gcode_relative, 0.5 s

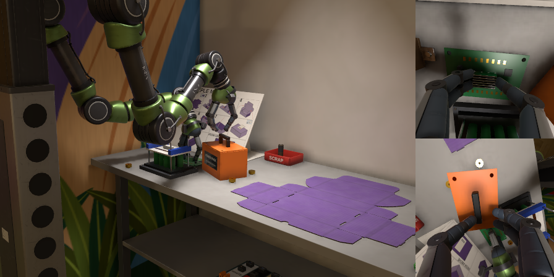R 544 -150 973, -10 3 -99, -94 33 10, 28, tips 0 -23 145, 12 22 147, -12 22 147. L 563 28 824, 0 0 -100, 0 -100 0, 35, tips 0 25 145, 12 -26 147, -12 -26 146. Base. Camera -584 -1236 1285, 68 70 -22, 72 -70 1

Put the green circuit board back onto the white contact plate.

T2 G91 G1 X-1.1 Y0.0 Z58.2 A0.0 B0.0 C0.0 S19.8
